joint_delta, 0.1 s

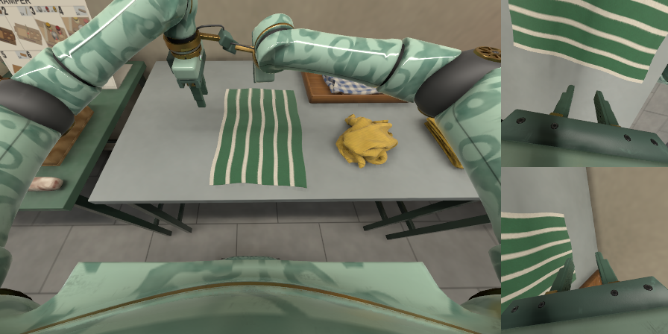R joints 98 18 -89 88 58 -78 7, 688 -18 992, 81 14 -57, 57 5 82, 41. L joints 89 25 -64 89 125 -137 18, 566 133 969, 9 -1 -100, -100 0 -9, 38. Torso joints 255. Base. Head 0 60. Camera 168 0 1272, 50 0 -87, 0 -100 0

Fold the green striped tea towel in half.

R489519539462671383482500 L504501499502505499503500 T498 B500500500
